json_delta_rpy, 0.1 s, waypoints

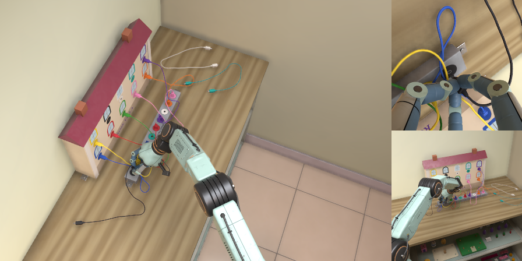R 587 -377 862, 49 35 -79, 66 44 61, 2, tips 0 -4 142, 11 3 144, -11 3 144. Base. Camera 182 233 2420, 14 -47 -87, -93 -36 4

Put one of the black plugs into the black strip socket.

{"arm": {"position": {"x": 1.1, "y": 1.1, "z": -9.9}, "rotation": {"roll": -0.9, "pitch": 1.1, "yaw": 0.0}, "grip": 0.16, "thumb": {"thumb_x": 0.0, "thumb_y": 18.7, "thumb_z": -13.2}, "index": {"index_x": -31.1, "index_y": -14.6, "index_z": -26.0}, "middle": {"middle_x": 31.0, "middle_y": -14.8, "middle_z": -26.0}}, "base": {"forward": 0.1, "left": 0.5, "turn_left": 0.0}}
